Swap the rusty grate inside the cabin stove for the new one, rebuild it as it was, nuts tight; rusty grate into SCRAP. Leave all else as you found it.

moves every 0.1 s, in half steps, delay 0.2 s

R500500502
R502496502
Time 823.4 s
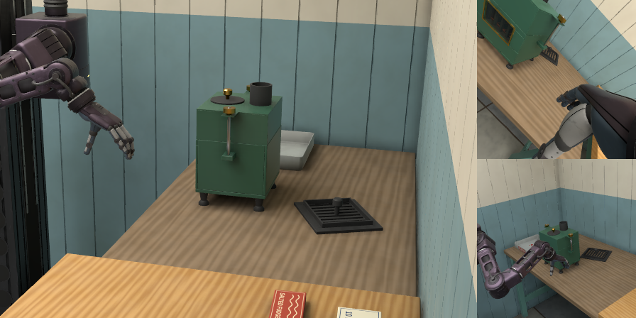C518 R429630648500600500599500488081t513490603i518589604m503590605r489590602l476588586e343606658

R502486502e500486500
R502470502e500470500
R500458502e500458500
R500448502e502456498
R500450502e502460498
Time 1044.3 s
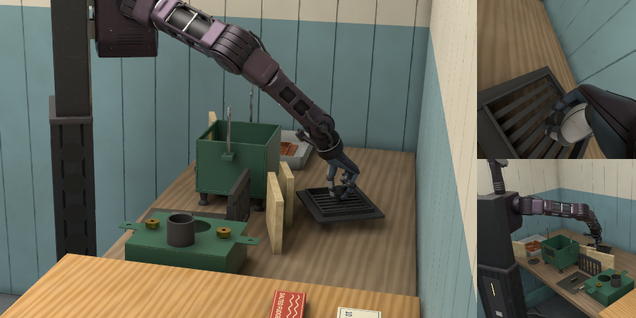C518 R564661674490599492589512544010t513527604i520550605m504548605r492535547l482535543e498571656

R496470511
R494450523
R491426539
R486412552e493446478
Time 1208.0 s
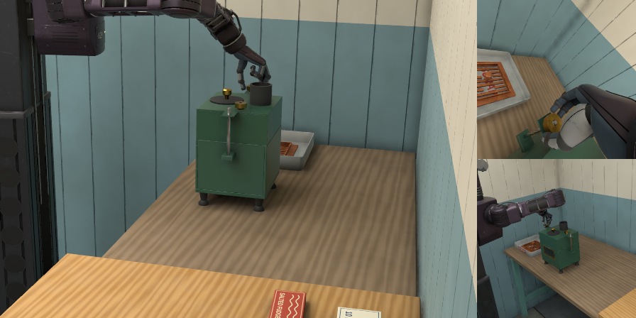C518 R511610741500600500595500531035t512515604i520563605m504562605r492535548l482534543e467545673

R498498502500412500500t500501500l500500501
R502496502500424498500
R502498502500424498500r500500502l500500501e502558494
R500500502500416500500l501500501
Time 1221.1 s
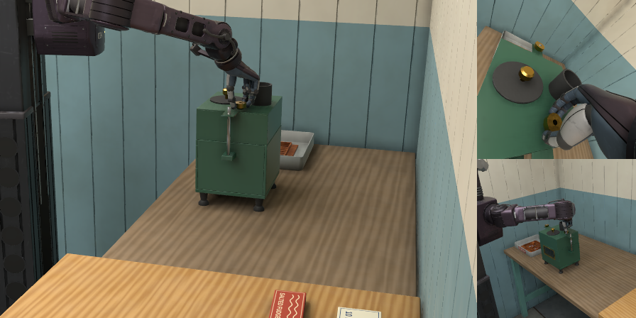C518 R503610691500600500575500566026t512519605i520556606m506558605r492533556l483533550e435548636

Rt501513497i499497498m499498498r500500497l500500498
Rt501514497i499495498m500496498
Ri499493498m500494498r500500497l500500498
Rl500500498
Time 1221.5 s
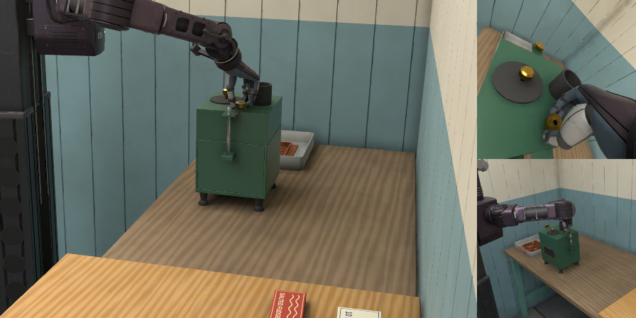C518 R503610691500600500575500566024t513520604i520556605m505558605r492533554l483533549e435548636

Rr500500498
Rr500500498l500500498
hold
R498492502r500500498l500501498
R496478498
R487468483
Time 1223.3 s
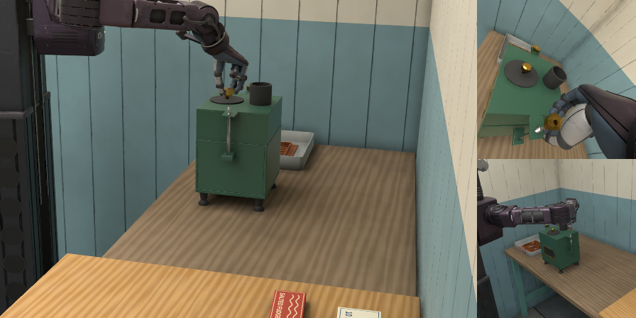C518 R495599677500600500575500566023t512520604i520555605m505557605r491535547l482535543e421547629

R504528504
R502530504
R500524502
R500516502
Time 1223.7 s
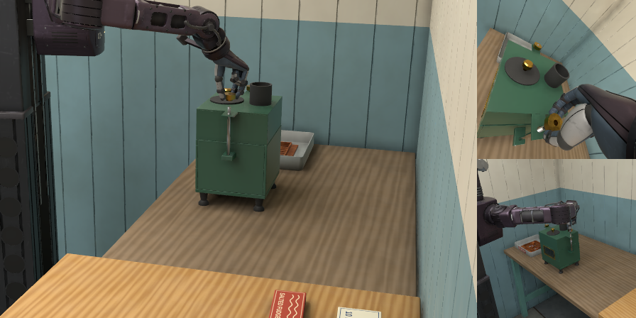C518 R496603677500600500575500566023t512520604i520555605m505557605r491536547l482535543e422547630

R498512502
R498508502
R500502502
hold
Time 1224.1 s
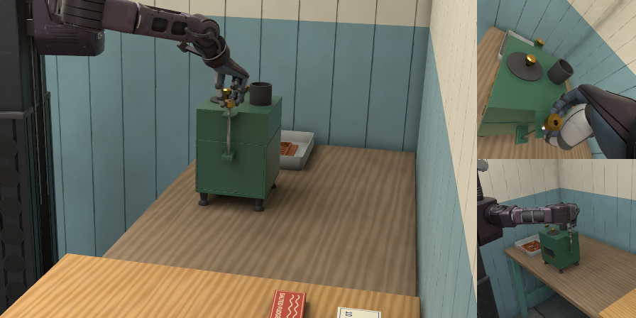C518 R496606677500600500575500566023t512520604i520555605m505557605r491536547l482535543e423548630

hold
hold
hold
R498502504
R498508504t502512498m500494498r500501500
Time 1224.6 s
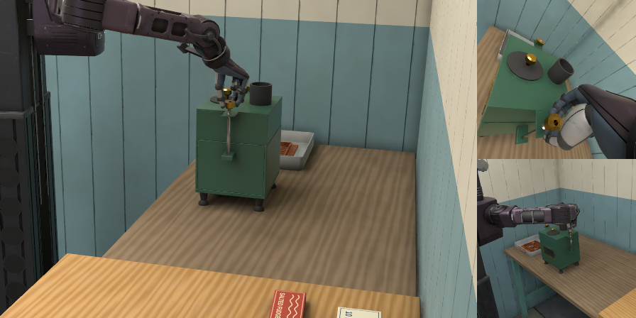C518 R496606677500600500575500566023t512520604i520555605m505557605r491536547l482535543e423549630

R498512504
R498510502
R498506502
hold
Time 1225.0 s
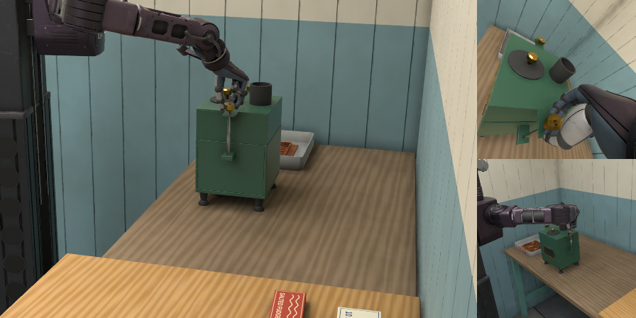C518 R496608677500600500575500566023t512520604i520555605m505557605r491536547l482535543e423549630

hold
R500498502500502500500
R500498502500510498500
R498498504498520500500
R498500502498544500500
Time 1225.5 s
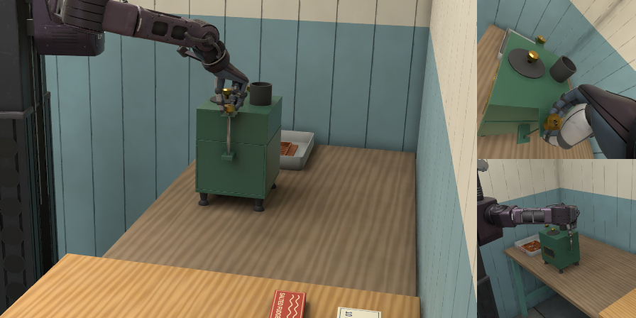C518 R496609677500600500576500565023t512520605i520555605m506557605r491536547l482535543e423549630

R498500502500568502500
R498500502500584500500
R498500502500590498500
R498498502500588498500e531494512
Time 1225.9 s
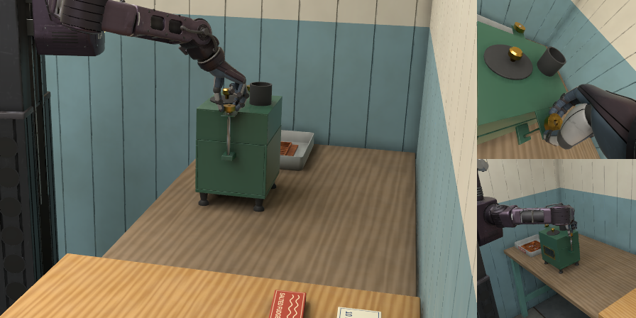C518 R496609677499600500594501535023t511521604i520555605m506558605r491536547l482535543e422549629

R498498502500588500500
R498498502500568500500
R498498504500544500500
R496498502500522500500
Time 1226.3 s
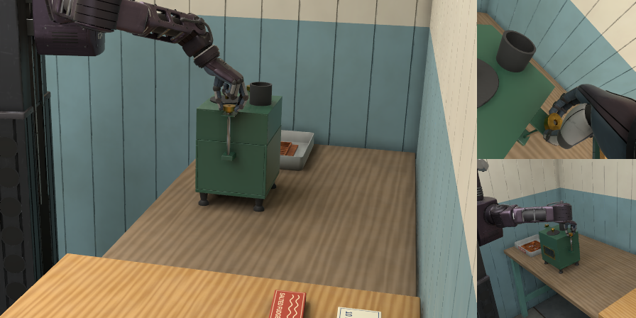C518 R496609677500600500598500483023t511521604i520555605m506558605r491536547l482535543e428548632

Rt503511497m499492497
hold
hold
Rt501506499i500496499m500496499
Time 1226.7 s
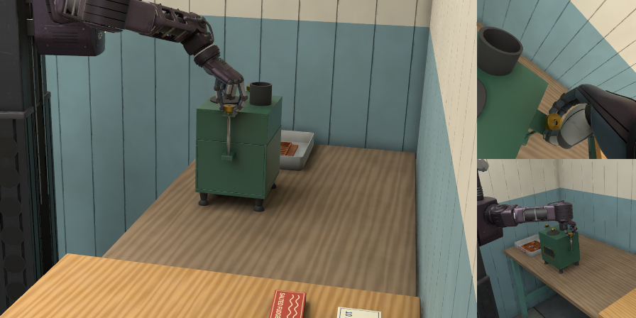C518 R496609677501600501593500463023t512521604i520556605m505558605r491536547l482535543e432549634

Rt500501500i500499500m501500500
Rt499498500i500502500m500502500
Rt500496500i500504500m500504500
R498500504t500492500i499509500m500508500r500500501l500500501
Ri499509500r500498503l500499503
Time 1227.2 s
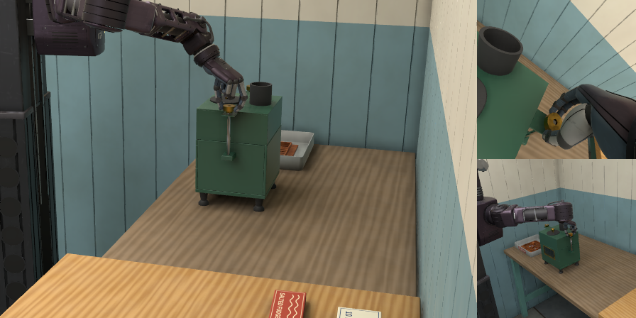C518 R496609677501600500593500463027t512520605i520558606m505560605r491536547l482535543e432549634

Rt500496500i500505500m500503500r500498506l500498505
Rr500499503l500499503
Rr500500502
Rr500500502l501500501
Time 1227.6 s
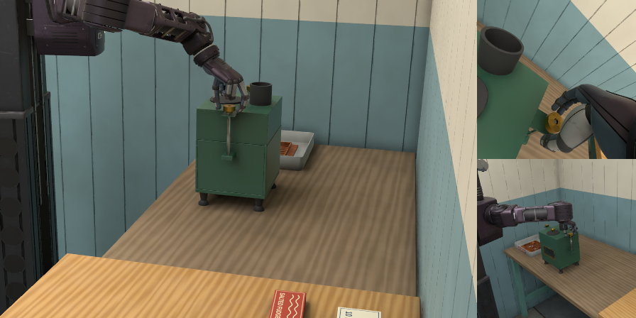C518 R496609677500600500593500463041t512513605i520566606m505567606r492535550l482534545e432549634

R500498500
R500498498
R502496496r500500502l500500501
R505496492l500500501
R505496492l500500501
Rr500499501l500500501
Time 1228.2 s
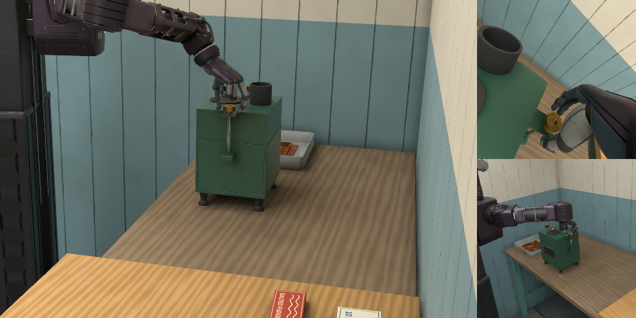C518 R496609677500600500593500463041t512513605i520566606m505566606r492534554l482533548e432549634

hold
hold
R519500512l501500501
R537500517
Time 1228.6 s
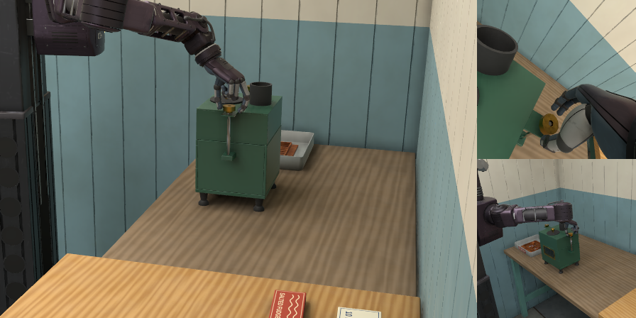C518 R497608675500600501593500463041t512513605i520566606m505566606r492534556l482533549e431548633

R543500513t501501500
R538498503t502507500
R531500488t501511500
R520500473t499512500
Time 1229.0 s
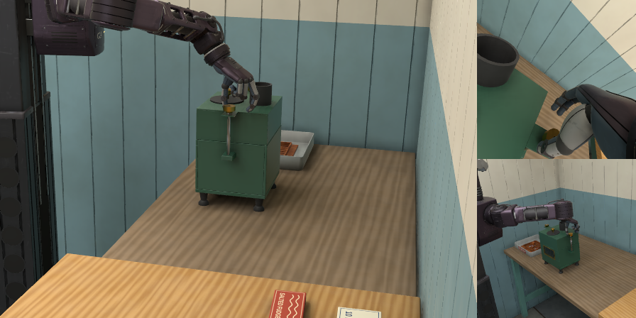C518 R503608678500600500593500463049t514504605i520566606m505566606r492533556l482533550e436548636

R505500466t497511499
R491500467t494507499e479496488
R478500478t494502499
R471500490t496498500
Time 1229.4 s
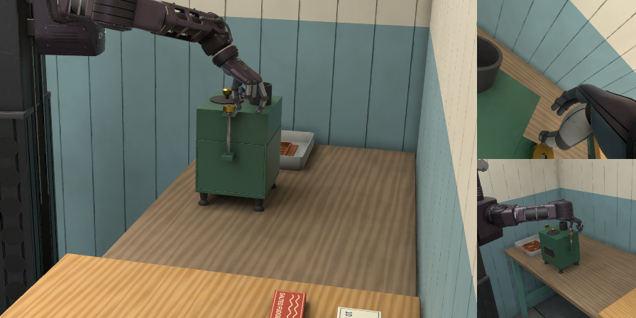C518 R507608673500600500593500463036t516518604i520566606m505566606r492533556l482533550e436548636

R468500504t498495501
R471500516t500493501
R480500529t502490501
R489500535t504489501
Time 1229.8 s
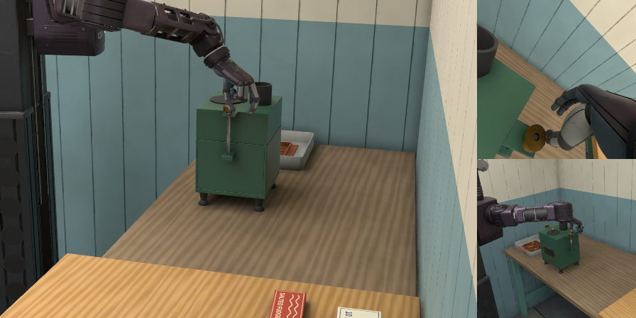C518 R501608670501600500593500463032t509521603i520566606m505566606r492533556l482533550e431548633

R505500539t507490501
R519498534t511495501
R531498520t511501501
R534500503t508506501
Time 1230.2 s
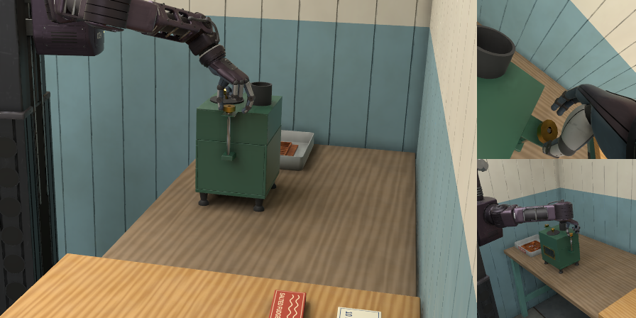C518 R499608675500600500593500463046t505508604i520566606m505566606r492533556l482533550e433548634

R529500486t503508500
R518500475t500507500
R504498472t498506500
R490500471t495504500
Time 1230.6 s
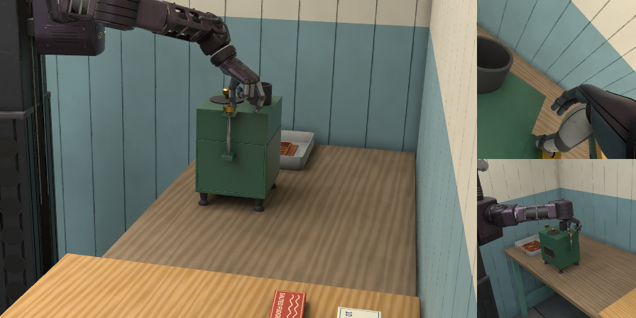C518 R506608676500600500593500463044t519510605i520566606m505566606r492533556l482533550e437548637

R478500476t493502500
R469500486t491499500
R464502501t491495500
R467502517t492491500
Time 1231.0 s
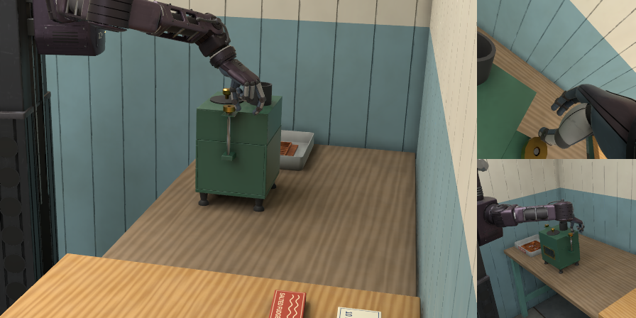C518 R505608671500600501593500463033t518521604i520566606m505566606r492533556l482533550e434548635

R476502530t496488501e506494504
R489500537t500487501
R503498536t505489501
R518498531t509494501
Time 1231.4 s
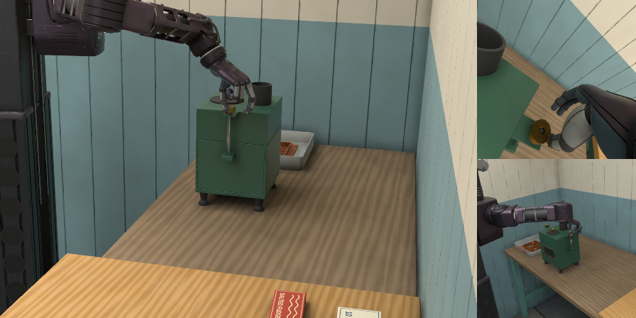C518 R500609672500600500593500463038t504516603i520566606m505566606r492533556l482533550e431549633

R529498520t511500501
R534500505t511506501
R529500488t508510501
R520500475t503512500
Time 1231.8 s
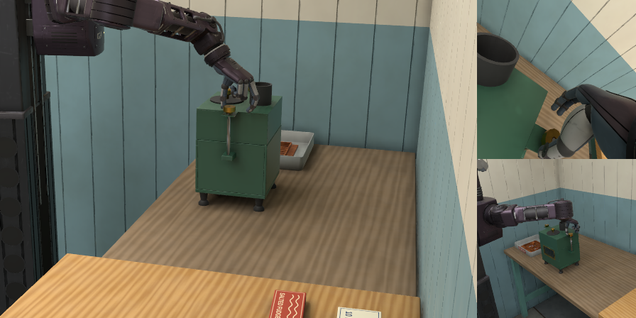C518 R503608677500600500593500463053t511501604i520566606m505566606r492533556l482533550e436548636

R506498470t498511500
R492498469t495509499
R478500476
R469500488t491501500
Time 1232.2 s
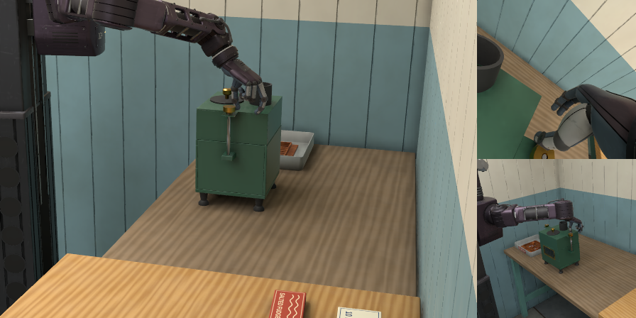C518 R507609674500600501593500463042t522512604i520566606m505566606r492533556l482533550e436548636

R466500503t492496501
R467500517t493492501
R476500528t496489501
R485500537t500486502
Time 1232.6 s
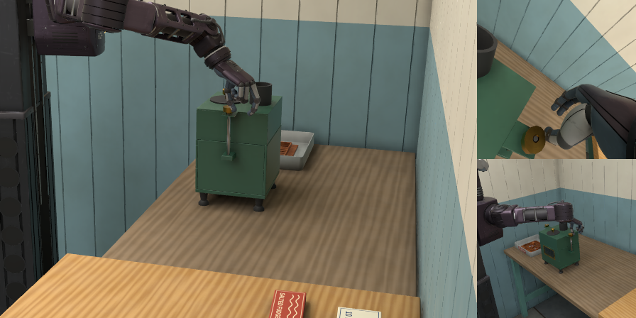C518 R502609670501600500593500463029t511524603i520566606m505566606r492533556l482533550e431549634

R487500537t504486502
R486498531t509490502
R489498517t510496501
R494500506t504502500
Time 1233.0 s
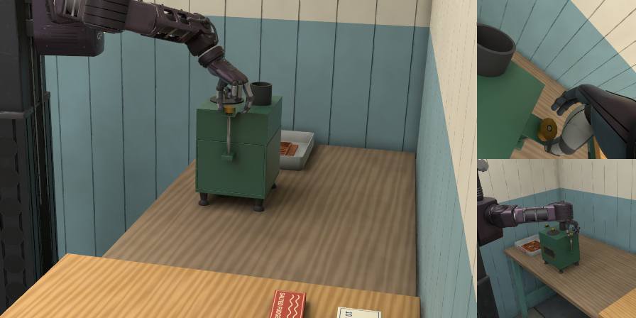C518 R498609676500600500593500463044t507509604i520566606m505566606r492533556l482533550e432549634

Rt501505500
hold
hold
R516498505e511492507
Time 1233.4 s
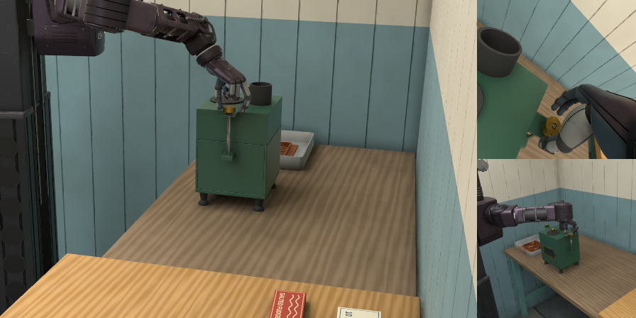C518 R497609677500600500593500463043t513511605i520566606m505566606r492533556l482533550e433549634

R532498506
R540498505
R536500499t501506500
R531500486t500509500
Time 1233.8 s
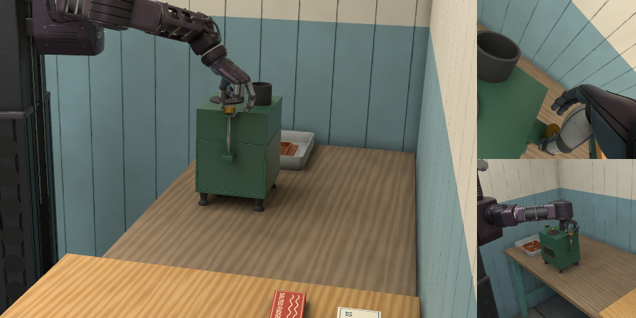C518 R501609677500600500593500463047t512507605i520566606m505566606r492533556l482533550e435548636

R520500473t498511499
R506500468t496510499
R491500467t493507499
R476500476t493502499
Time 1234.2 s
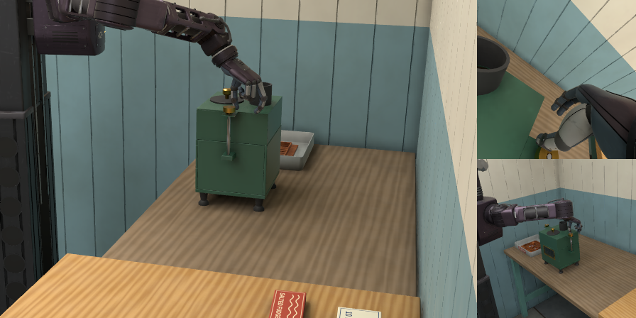C518 R507609675500600501593500463040t518514605i520566606m505566606r492533556l482533550e437548637

R469500490
R470498504t498496500
R473498516t499494501
R480500529t501491501
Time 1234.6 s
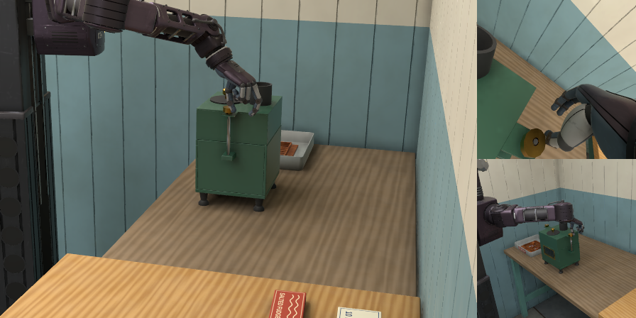C518 R503609670501600500593500463033t510521603i520566606m505566606r492533556l482533550e432549634

R487500535t503490502
R487500533t506491501
R488498527t509495501e510494507
R491498515t509499501
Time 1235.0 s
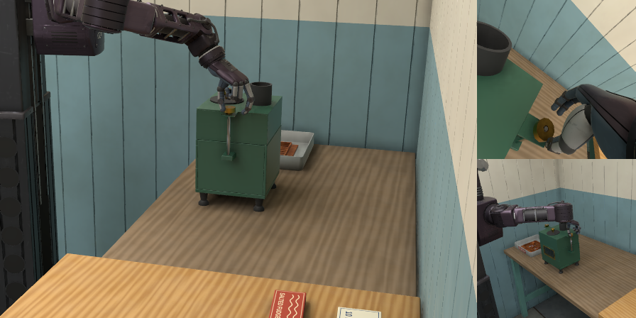C518 R499609673500600500593500463040t505514603i520566606m505566606r492533556l482533550e432549634

Rt503502500
R498500502t500503500
Rt498503500
hold
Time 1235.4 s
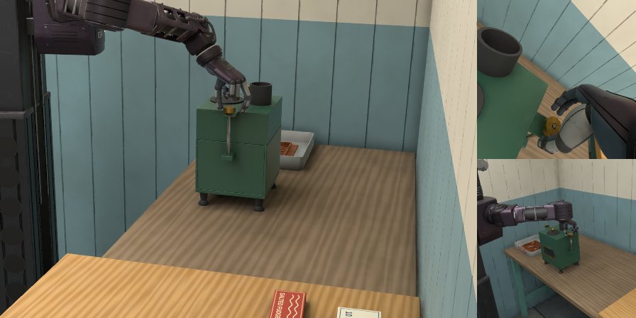C518 R497609677500600500593500463044t514510605i520566606m505566606r492533556l482533550e433548634

hold
R516498505
R532498506
R538500503t500501500
R536500497
